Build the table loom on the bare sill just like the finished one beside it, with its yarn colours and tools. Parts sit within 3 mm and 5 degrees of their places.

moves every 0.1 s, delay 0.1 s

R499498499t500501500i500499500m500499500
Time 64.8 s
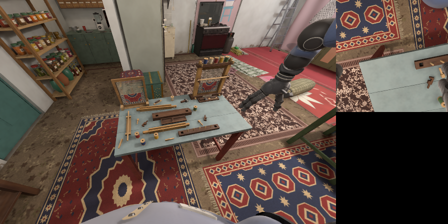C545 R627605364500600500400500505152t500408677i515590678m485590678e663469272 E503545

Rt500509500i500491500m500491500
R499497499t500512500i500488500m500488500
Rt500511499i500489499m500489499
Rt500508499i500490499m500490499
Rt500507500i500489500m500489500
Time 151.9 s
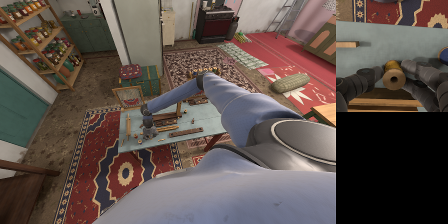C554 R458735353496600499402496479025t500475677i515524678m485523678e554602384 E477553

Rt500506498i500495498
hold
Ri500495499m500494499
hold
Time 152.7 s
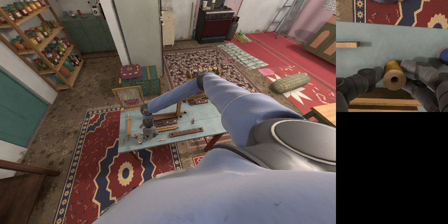C554 R459733353496600499402496479023t500477677i515523678m485522678e555601384 E477553

R542480515t500507498i500495498e544478504
R554485519t500508497i500494498m500493498e556479500
R559487521e561479496
R559489521e561480492
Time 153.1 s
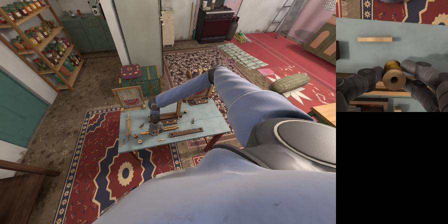C554 R475725360496600499402496479023t500477677i515523678m485522678e572592386 E477553

R559490522e560481488
R558491525e557480486
R557492527e553480484
R556495530e550483482
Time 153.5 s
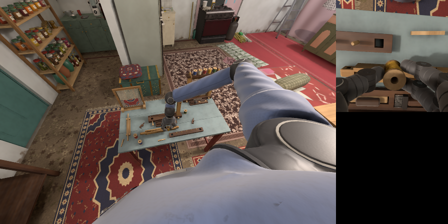C554 R501721370496600499402496479023t500477676i515523678m485522678e598583381 E477553

R554497533e544484482
R553499537
R551501540
R549503541e525491486
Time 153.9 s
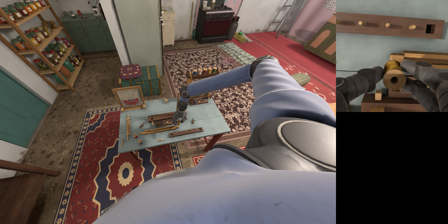C554 R527720388496600499402496479023t500477676i515523678m485522678e621574372 E477553

R547504543e518491490
R547504544501500499500e514494492
R545505543e511497493
R544504541e507499495
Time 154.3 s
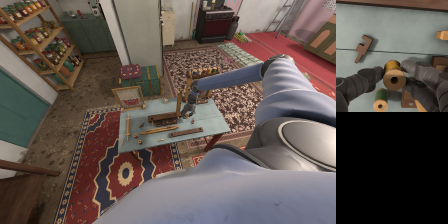C554 R545722405496600498402496479023t500477676i515523678m485522678e627571369 E477553

R540505538e503499498
R532509530
R524513522
R513514511
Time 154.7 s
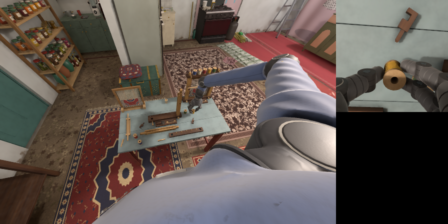C554 R563726422496600498402496479023t500477676i515523678m485522678e629571367 E477553

R504512502
R499505499
R499500499
hold
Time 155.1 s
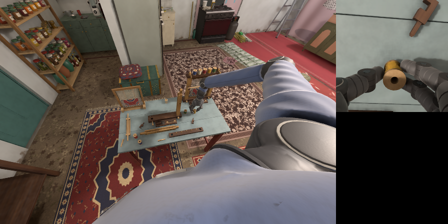C554 R566731426496600499402496479023t500477676i515523678m485522678e627573368 E477553

hold
R500499498
R500501499
R500503499
R499503498
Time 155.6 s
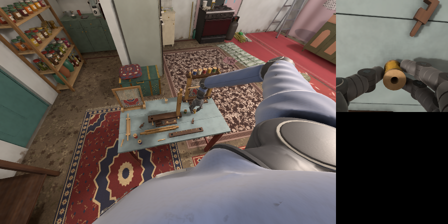C554 R566732426496600499402496479023t500477676i515523678m485522678e627574368 E477553

R499503498
R500503499
R500503499
R499503499
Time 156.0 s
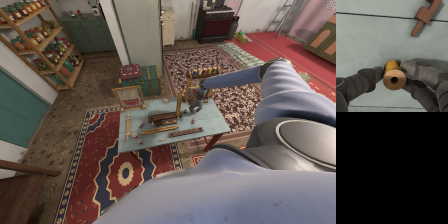C554 R566734425496600499402496479023t500477676i515523678m485522678e626575368 E477553

R499502499
hold
hold
R500498499
hold
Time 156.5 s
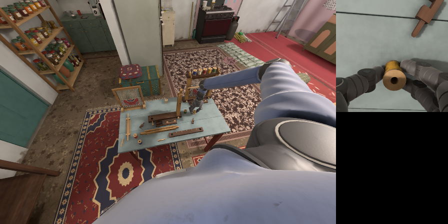C554 R566735426496600499402496479023t500477676i515523678m485522678e626576368 E477553

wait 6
Rt500505499i500496499m500495499
Rt500501500i500499500m500499500
Rt500499500i500501500m500501500
Rt500498500i500502500m500502500
Rt500497500i500504500m500503500
Rt500496500i500504500m500504500
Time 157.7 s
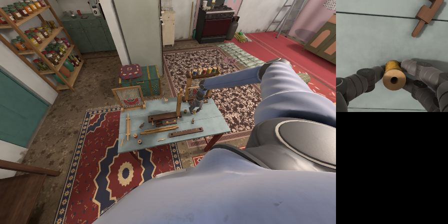C554 R566735426496600499402496479027t500475677i515524678m485524679e626576368 E477553

Rm500505500
hold
Rt500499500
Rt500499500
